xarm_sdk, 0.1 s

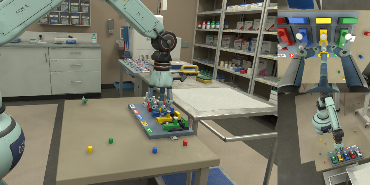R 566 15 74, 0 -1 -100, -50 -87 1, 9, tips 0 -14 146, 12 7 146, -8 5 146. Base. Camera 262 -757 374, 26 92 -28, 96 -26 4
arm.set_servo_cartesian([566.5, 14.8, 73.6, 179.6, -0.5, -29.8])
arm.set_gripper_position(54)
arm.move_thumb(0.0, -14.0, 146.1)
arm.move_index(12.1, 7.2, 146.0)
arm.move_middle(-8.0, 4.9, 146.0)
base.move(0.0, 0.0, 0.0)

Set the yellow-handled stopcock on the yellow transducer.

arm.set_servo_cartesian([565.0, 15.5, 72.6, 179.8, -0.1, -29.5])
arm.set_gripper_position(0)
arm.move_thumb(0.0, -2.7, 140.7)
arm.move_index(-2.6, -1.6, 137.6)
arm.move_middle(5.6, -3.0, 137.5)
base.move(0.1, 0.0, 0.0)
